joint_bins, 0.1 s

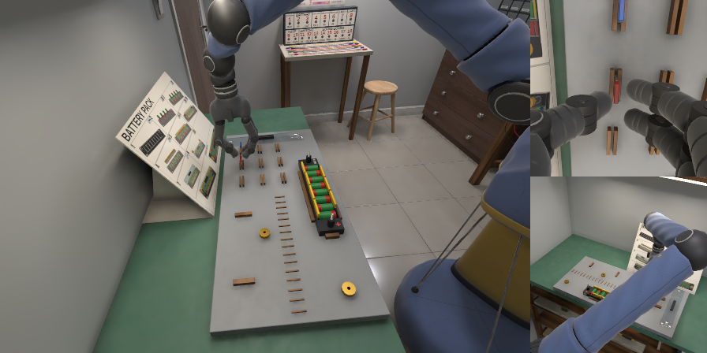R joints -25 128 9 95 -69 35 -39, 658 -681 906, -6 3 -100, -87 49 7, 11, tips 0 -18 177, 15 16 178, -15 16 178. Torso joints 470. Base. Camera 930 -92 1332, -40 -66 -64, -83 55 -5

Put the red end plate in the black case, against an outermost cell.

127 128 128 128 129 127 128 20 128 128 128 128 128 128 128 128 128 128 128 128 128
